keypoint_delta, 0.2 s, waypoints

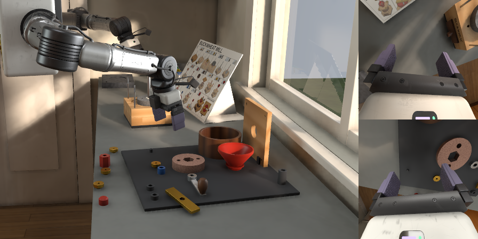R -22 437 1389, 16 98 12, 56 1 -83, 94. L -168 383 2044, 47 87 -18, -36 0 -93, 94. Base. Camera 563, 1 30 95, 100 -2 0

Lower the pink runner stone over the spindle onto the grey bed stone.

R525534442500506488451504463 L500500500498500500502499499 B500500500
